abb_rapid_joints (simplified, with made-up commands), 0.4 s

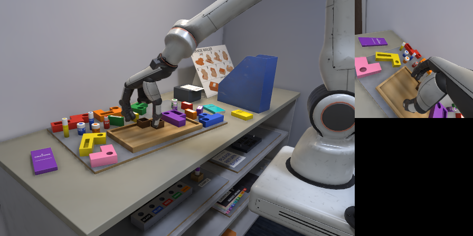R joints -15 2 124 -26 22 22, 580 137 831, -1 0 -100, 100 7 -1, 81, tips 21 15 177, 34 117 178, 9 117 178, -14 57 93, -30 55 84. Torso joints 359. Base. Camera 13 748 1158, 53 -76 -36, -81 -58 3
MoveAbsJ [-15.1,1.5,124.4,-25.5,21.9,22.3], v10, fine, tool0;
g_MoveTo 80.7;
Set_thumb [21.3,15.2,176.5];
Set_index [34.0,117.1,178.1];
Set_middle [8.8,117.2,178.0];
Set_ring [-13.7,57.5,93.5];
Set_little [-30.1,55.1,84.3];
Set_torso [359.4];
Set_base [0.0,0.0,0.0];

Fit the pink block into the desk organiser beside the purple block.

MoveAbsJ [-22.4,3.3,122.4,-50.2,32.5,55.9], v300, fine, tool0;
g_MoveTo 81.1;
Set_thumb [21.2,15.3,176.6];
Set_index [34.0,117.3,178.1];
Set_middle [8.8,117.4,178.0];
Set_ring [-13.8,57.6,93.1];
Set_little [-29.7,55.1,84.3];
Set_base [-0.2,0.3,0.0];
